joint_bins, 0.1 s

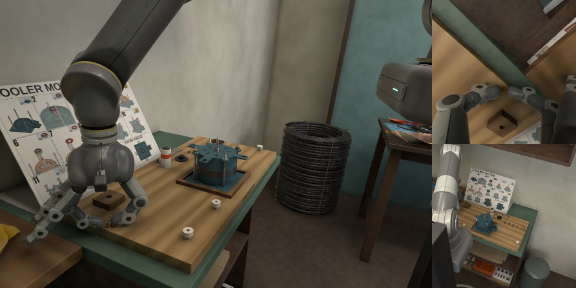R joints -18 65 8 79 -22 43 -16, 639 251 29, 0 0 -100, 82 58 0, 12, tips 0 -18 158, 30 122 160, 0 17 160, -30 125 157. Torso joints 884. Camera 305 635 379, 28 -90 -34, -95 -32 6

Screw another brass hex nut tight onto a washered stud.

128 128 128 128 128 128 128 11 128 132 128 128 128 128 128 125 128 128 128 128 128
